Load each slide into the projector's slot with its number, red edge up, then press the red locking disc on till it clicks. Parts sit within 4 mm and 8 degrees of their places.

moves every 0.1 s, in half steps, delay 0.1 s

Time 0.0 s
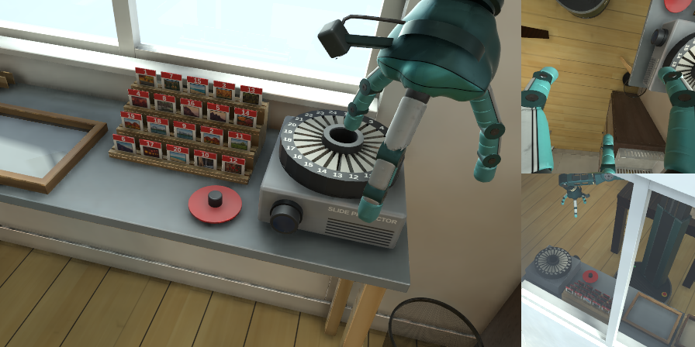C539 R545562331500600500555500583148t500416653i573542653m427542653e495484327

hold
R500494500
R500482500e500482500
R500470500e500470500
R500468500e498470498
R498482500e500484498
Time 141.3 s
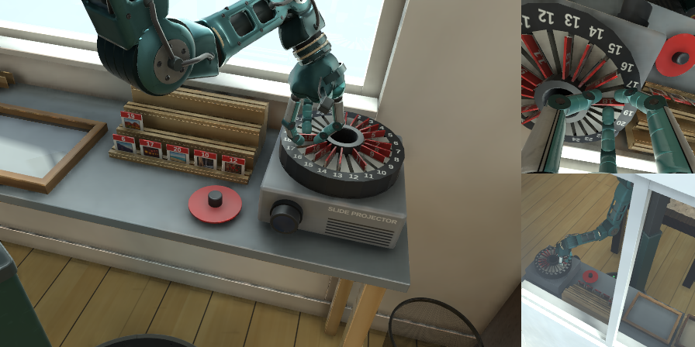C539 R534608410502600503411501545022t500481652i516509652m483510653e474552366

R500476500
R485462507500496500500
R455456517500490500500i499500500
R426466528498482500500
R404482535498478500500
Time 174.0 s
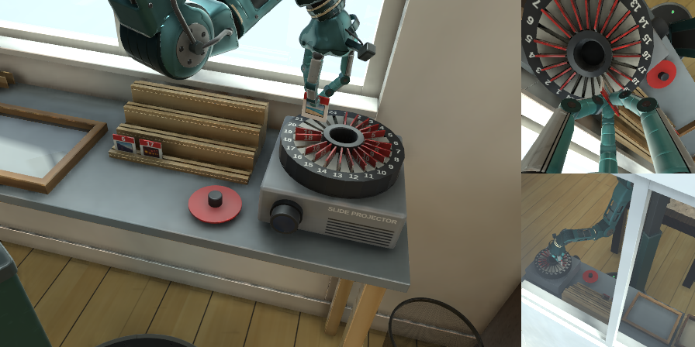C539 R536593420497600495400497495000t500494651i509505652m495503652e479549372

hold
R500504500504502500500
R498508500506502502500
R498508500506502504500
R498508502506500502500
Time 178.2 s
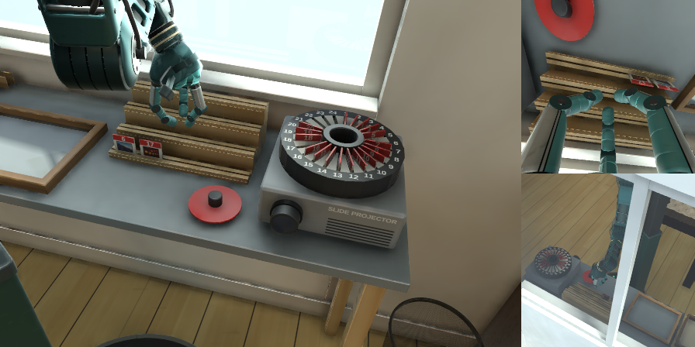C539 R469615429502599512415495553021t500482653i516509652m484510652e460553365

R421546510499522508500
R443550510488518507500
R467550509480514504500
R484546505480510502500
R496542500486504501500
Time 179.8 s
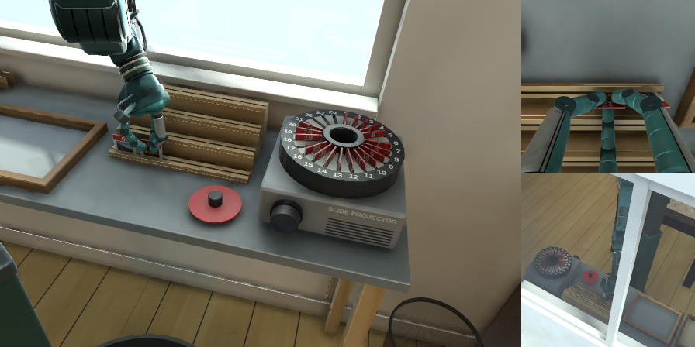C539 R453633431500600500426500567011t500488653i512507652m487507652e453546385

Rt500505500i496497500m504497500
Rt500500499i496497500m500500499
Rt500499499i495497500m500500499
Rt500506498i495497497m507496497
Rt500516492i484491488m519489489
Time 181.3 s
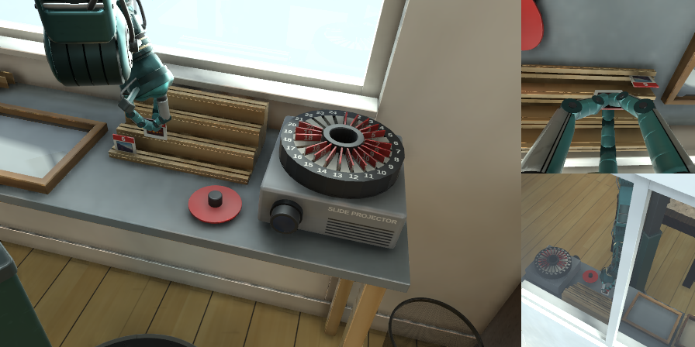C539 R458618429500598519422488561000t500494652i506503652m491505652e458553365

R596454473495484490500
R598456474487484491500
R600456474481484493500
R600456472482484497500
R600456472484484499500
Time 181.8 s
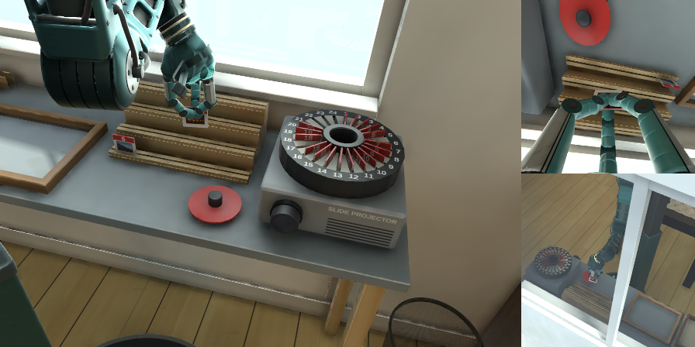C539 R481606422503599515413495550000t500494652i506503652m491505652e461554357

R602456472486482499500
R602458472490482501500
R602462472494484500500
R604472470498484500500
R606484470498482500500
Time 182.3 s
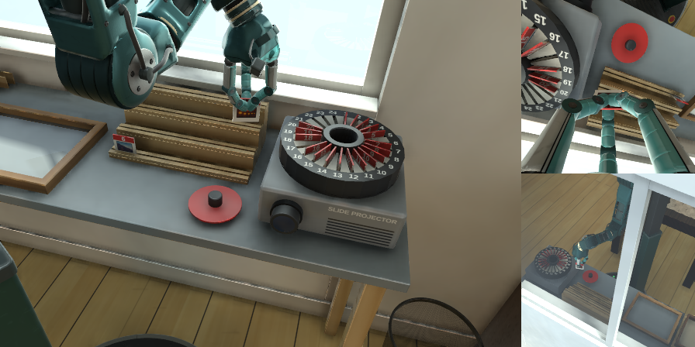C539 R507595414499600505407498537000t500494652i506503652m491505652e465554360

R606496468500482498500
R602502470500484498500
R578504476500488498500
R553502486502492498500
R526502494
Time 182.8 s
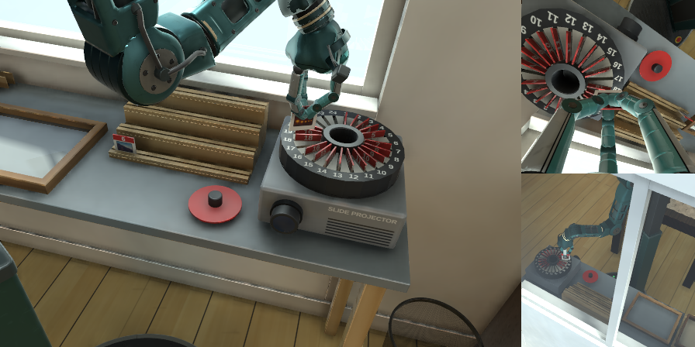C539 R532593407498600504403497523000t500494652i506503652m491505652e472553362

R510502497
hold
hold
R496508500498500498500
R494516498496500498500
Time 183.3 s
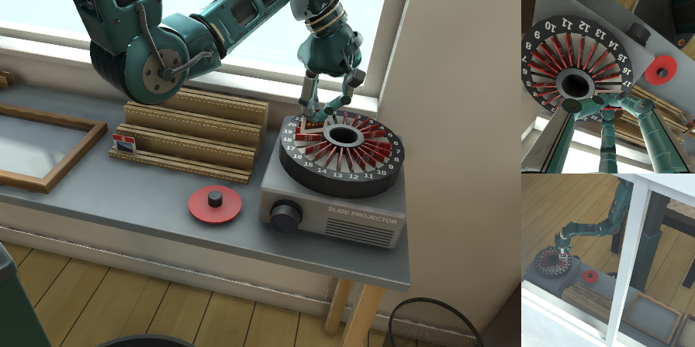C539 R535593406499600505402498522000t500494652i506503652m491505652e473553362

R496520498
R500522500
R502522500
R504522500
R504520502
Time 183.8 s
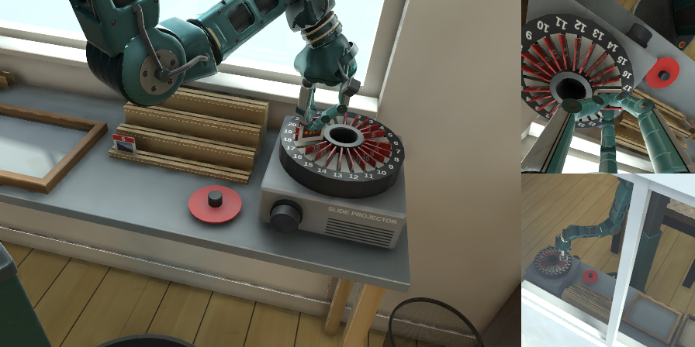C539 R534598406500600503402499522000t500494652i506503652m491505652e472553361

R502518502
R500520500
R498522498
R498516498
hold
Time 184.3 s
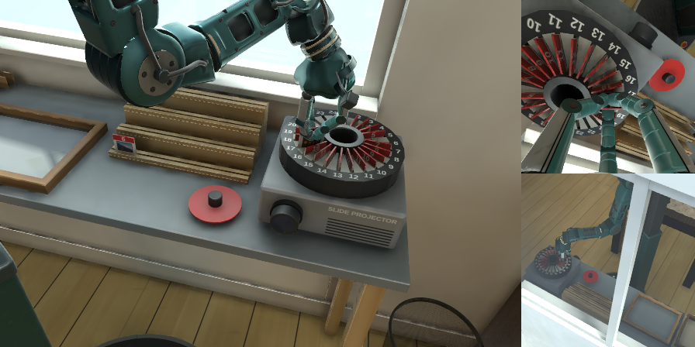C539 R535604406500600503402499522000t500494652i506503652m491505652e472553361

hold
hold
Rt500512493i485492490m516491490
Rt500500499i499500500m501500500
Rt500499500i501500500m499500500
Rt500499500i501501500m499500500
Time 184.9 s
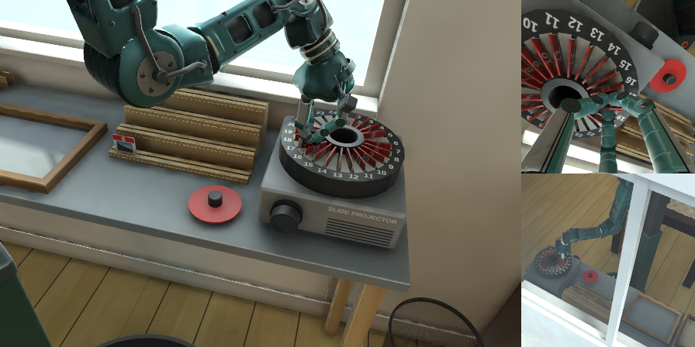C539 R535605405500600503402499522002t500492652i507504652m489506653e472553361

Rt500499500i501501499m499500499
Rt500498499i502501499m499501499
Rt500491500i507504500m494504499
Rt500490500m493504499
Rt500493501i506503501m496502500
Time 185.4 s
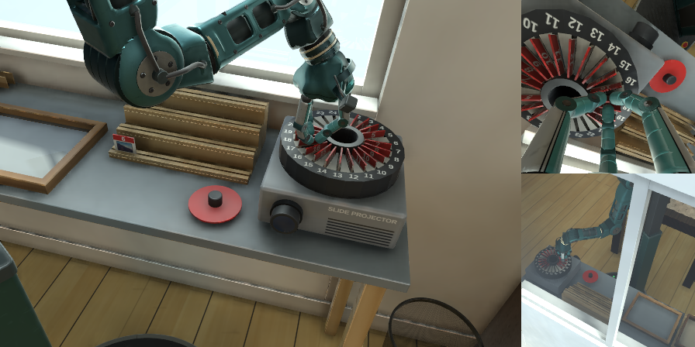C539 R535605406500600503402499522012t500487652i512507652m485509652e472553361

Rt500496501m500500501
R498492502
R496478502
R475472508500504500500
R439476517500510500500t500501500
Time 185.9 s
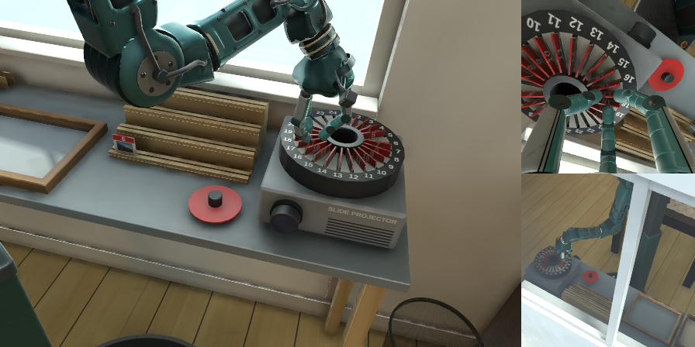C539 R534602406500600503402499522021t500481653i516509652m484509653e472553361

R410486525500514500500
R396494528500514500500
R392502530500514500500
R392510530500516500500
R394518530502516500500
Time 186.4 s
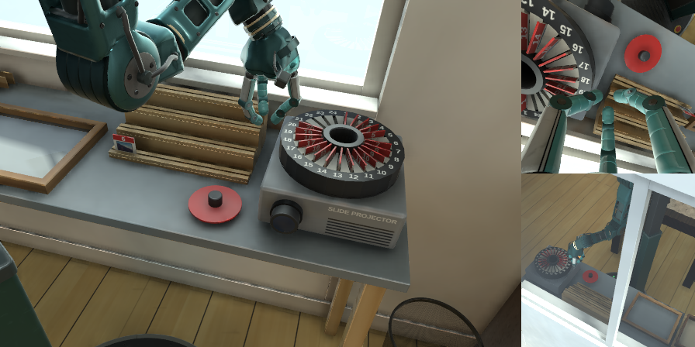C539 R510599413502600504406500534020t500482653i516509652m484509653e465554358

R396526530504516500500
R396532528508514501500
R394534528512514501500
R394534528516516503500
R396534528520516504500
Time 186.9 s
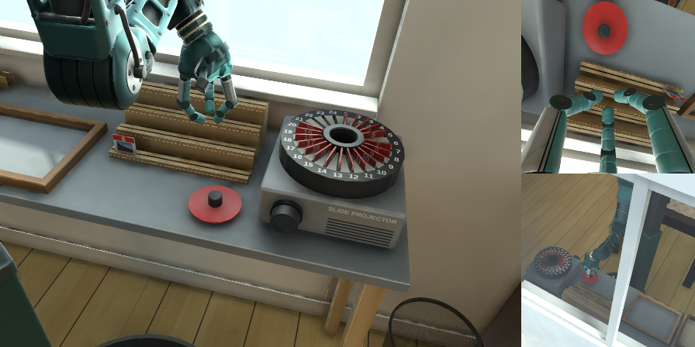C539 R483606421504599510411499546020t500482653i516509652m484509653e461554357

R398534528521514506500
R398534526519514511500
R396534530513514513500
R396534530505514516500
R400536530499512514500
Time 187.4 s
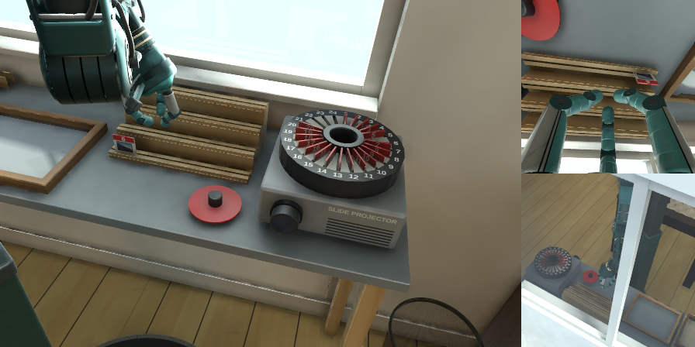C539 R457615428501597524418486556020t500482653i516509652m484509653e459554359

R408540529493512513500
R426540524485512507500
R451538518474510502500
R475538512470506496500
R488538507472504496500
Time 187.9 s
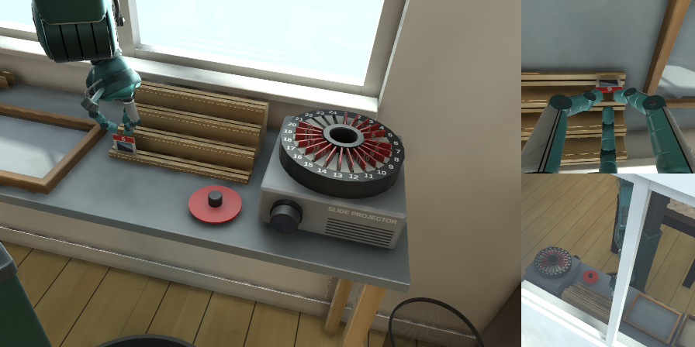C539 R438625434498599512425490566020t500482653i516509652m484509653e450549377

R496536502480502496500
R500534500
R502528498
hold
hold
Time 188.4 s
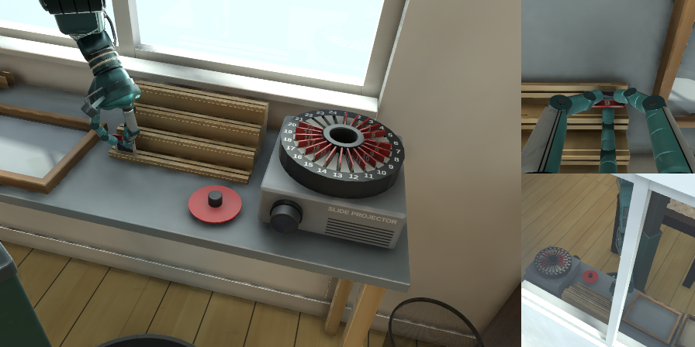C539 R438634434500600500426500567020t500482653i516509652m484509653e444540394

hold
Rt500505500i496498500m505497500
hold
Rt500505500i496497500m505497500
Rt500505500i495497500m506497500
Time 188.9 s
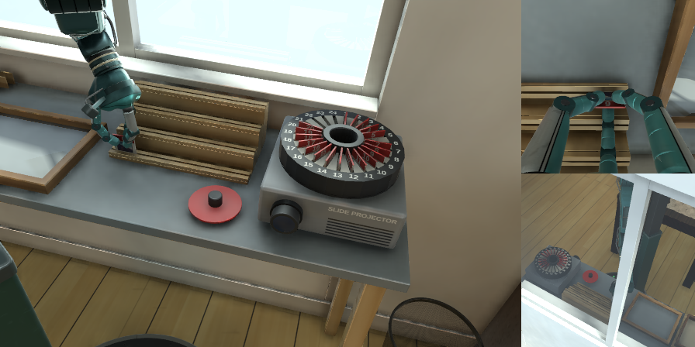C539 R438633434500600500426500567012t500486653i513507653m488507653e444540394

Rt500505500i495497500m505497500
Rt500506500i495497500m502499499
Rt500500499i494497499
Rt500505497i493496496m510494495
Rt500514492i483491488m522487486
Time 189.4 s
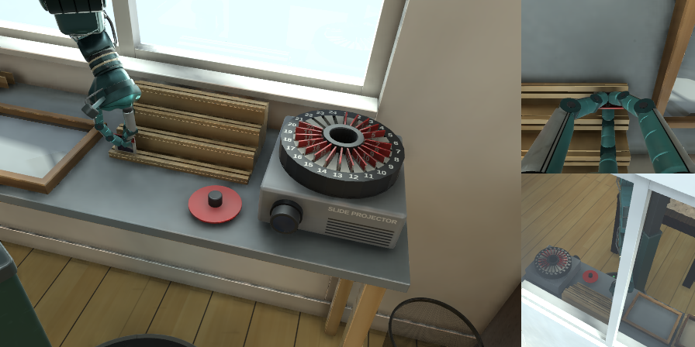C539 R438633434500600500426500567004t500490653i507504653m489506654e444540394

Rt500522486i474485478m530483477
R500492500t500523485i472484476m532482474
R500478500
R502468498508500503500
R504462496518498505500
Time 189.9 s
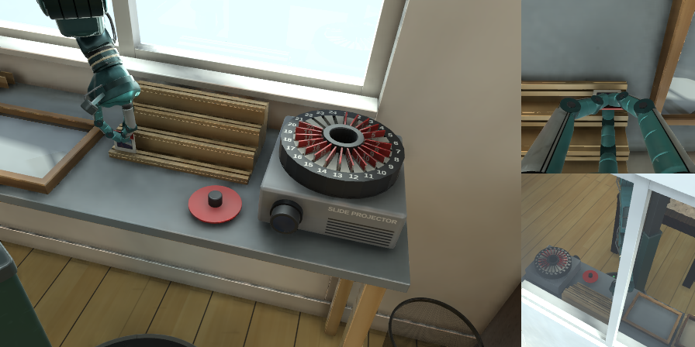C539 R438631434500600501426500567000t500494651i506503652m491505653e445541392

R510458493527498506500
R519450492533498508500
R535448489535498507500
R561448485528496500500
R585450483519496492500
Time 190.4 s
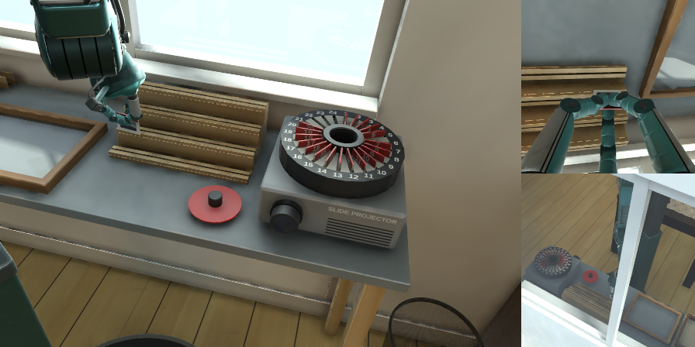C539 R443618433494597526425479563000t500494651i506503652m491505653e453552370

R599456484511496489500
R603462484505496488500
R605464484499496486500
R605464482493496487500
R605464484489496487500
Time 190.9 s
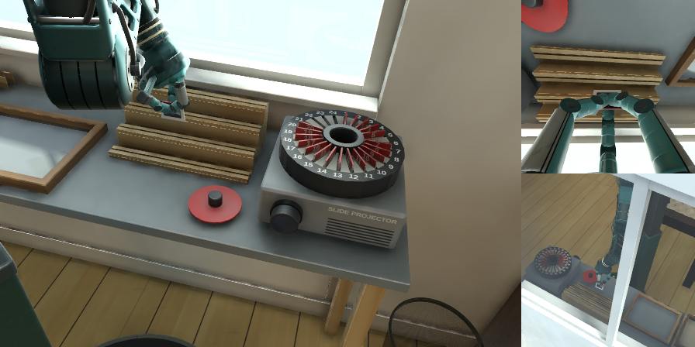C539 R468607429502595531421483559000t500494651i506503652m491505653e460554356

R607462484485496489500
R607462486481496493500
R607462486480496496500
R607464486478496500500
R607466486480494502500
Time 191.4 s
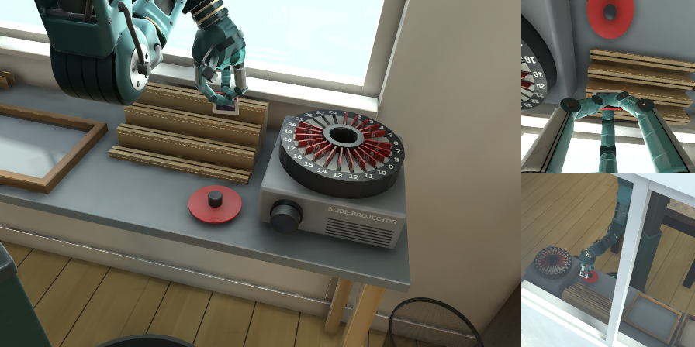C539 R496598424506598517418495557000t500494651i506503652m491505653e463554360

R609472484482494503500
R611478483486494503500
R613488483492494503500
R615496483496494502500
R613502481496494502500
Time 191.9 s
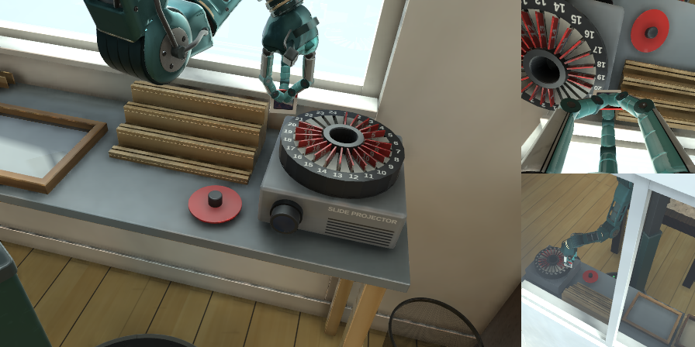C539 R524593419501600505415498553000t500494651i506503652m491505653e473551370

R613502481498494500500
R613502483500494500500
R613502483502494498500
R609502484502494498500
R599502484
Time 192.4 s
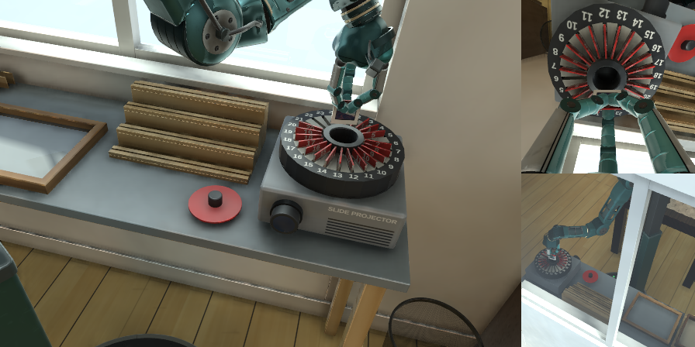C539 R552593414499600504412497548000t500494651i506503652m491505653e488546376

R577502488502498498500
R548502492502498498500
R522500498500498498500
hold
hold
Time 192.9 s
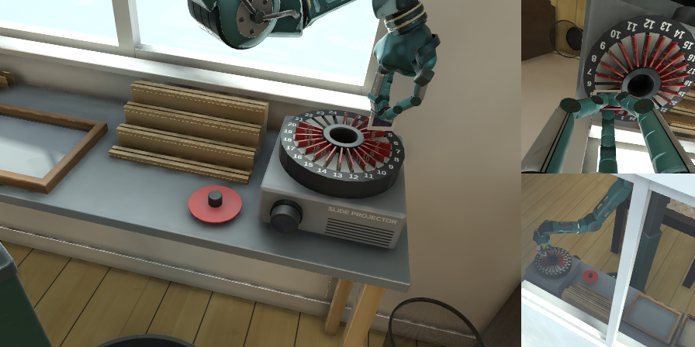C539 R567594411499600505411497546000t500494651i506503652m491505653e498540378

hold
R500504500
R502506500496500500500
R502508500494500500500
R502506502
